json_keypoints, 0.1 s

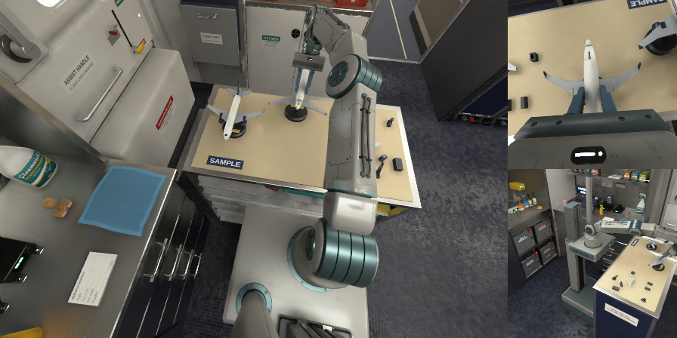R 649 98 128, -53 4 -85, 8 100 0, 28. Base. Camera -13 162 690, 45 9 -89, 19 -98 0
{"arm": {"points": [712.8, 93.7, 229.1, 647.2, 74.6, 127.6, 650.8, 122.3, 127.5]}, "base": [0.0, 0.0, 0.000]}

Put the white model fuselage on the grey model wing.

{"arm": {"points": [696.7, 93.8, 227.5, 633.0, 88.6, 125.4, 634.5, 108.8, 125.5]}, "base": [0.0, 0.0, 0.001]}
